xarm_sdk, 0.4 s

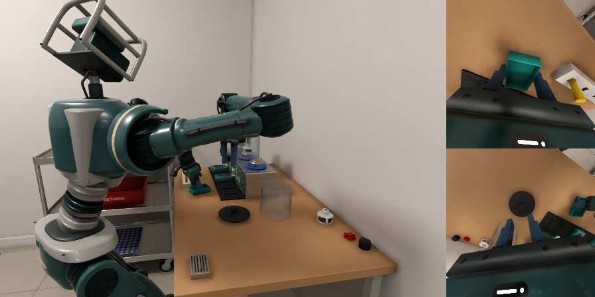R 369 -228 230, 0 0 -100, 0 100 0, 30. L 459 34 24, 31 -11 -94, 31 95 -1, 57. Base. Camera -314 -783 504, 74 63 -25, 65 -76 0
right.set_servo_cartesian([368.7, -227.9, 229.7, -179.8, -0.1, -179.9])
right.set_gripper_position(233)
left.set_servo_cartesian([459.4, 33.8, 24.1, -179.3, 19.1, 162.3])
left.set_gripper_position(441)
base.move(0.0, 0.0, 0.0)

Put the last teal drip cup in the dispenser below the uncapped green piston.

right.set_servo_cartesian([368.6, -227.9, 229.7, -179.9, -0.1, -180.0])
left.set_servo_cartesian([476.2, 0.3, 48.3, -179.6, 19.4, 153.2])
left.set_gripper_position(403)
base.move(0.1, 0.0, 0.0)
